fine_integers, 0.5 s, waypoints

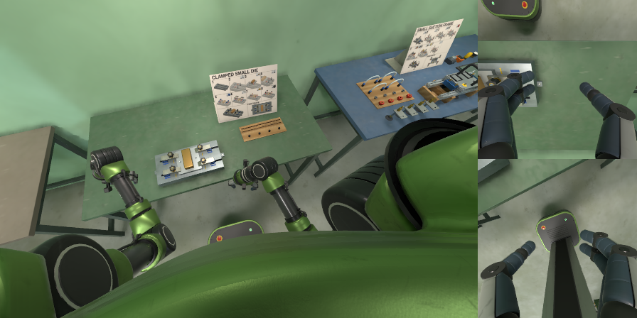R 312 -95 172, 0 0 -100, -26 -97 0, 69, tips 0 -44 146, 12 43 146, -12 43 147. L 469 433 191, 0 -1 -100, 5 100 -1, 70, tips 0 44 145, 12 -43 147, -12 -43 147. Base. Camera 92 -15 957, 42 -11 -90, -25 -97 0
31244,-9476,17229,31127,-4103,12,6918,0,-4359,14570,1151,4284,14637,-1151,4254,14682,46854,43338,19056,806,31363,-126,6983,0,4405,14505,1152,-4286,14658,-1151,-4290,14680,0,0,0

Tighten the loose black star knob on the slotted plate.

done
